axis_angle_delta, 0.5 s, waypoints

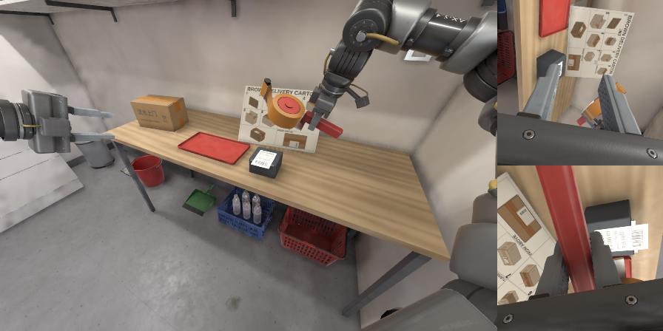R 582 -393 250, 34 0 -94, -68 69 -24, 22. L 604 187 313, 59 -69 -42, 27 -32 91, 41. Base. Head -17 38. Camera 131 -27 491, 76 -23 -61, -30 -96 0

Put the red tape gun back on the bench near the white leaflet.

right position: 0.1 0.3 0.1; rotation: -0.99 -0.14 0.07 0.2; gripper: 0.0
left position: 0.2 0.2 0.0; rotation: -0.69 0.00 0.72 0.4
base: -2.3 0.0 -1.7
